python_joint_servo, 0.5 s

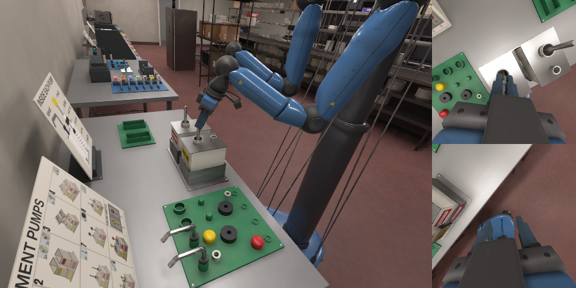R joints 23 -8 128 0 -111 -3, 373 -340 224, 15 -6 -99, -35 -94 1, 54. L joints -22 9 108 0 -98 0, 518 43 234, 32 -13 -94, -37 -93 0, 11. Torso joints 845. Base. Camera 591 757 589, -17 -84 -52, -99 14 9
right.servo_j([0.404, -0.133, 2.231, 0.002, -1.934, -0.049])
right.gripper.move(0.054)
left.servo_j([-0.376, 0.165, 1.889, 0.000, -1.704, -0.001])
left.gripper.move(0.011)
torso.move(0.845)
base.move(0.000, 0.000, 0.000)

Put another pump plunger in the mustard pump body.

left.servo_j([-0.376, 0.165, 1.888, -0.001, -1.702, -0.001])
left.gripper.move(0.024)
base.move(0.000, 0.000, -0.001)
